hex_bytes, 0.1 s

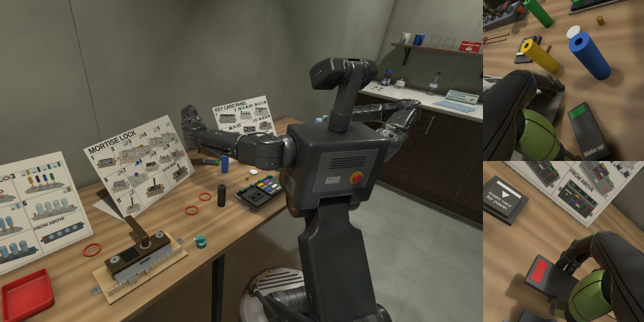R 403 605 1261, 0 100 -1, -70 0 72, 36, tips 15 23 124, 23 74 125, 6 74 125, -10 43 56, -22 41 51. L -118 634 1181, 0 100 0, -100 0 2, 96, tips 15 11 123, 24 -104 124, 6 -105 125, -10 -41 66, -22 -39 60. Base. Camera 703, 3 50 87, 100 -7 0

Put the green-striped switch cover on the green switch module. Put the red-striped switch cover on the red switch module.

800800800800800800C7280080080080080080080080080080080080080080080080180480E800800800000800800800800800800800800800800800800800800800800800800
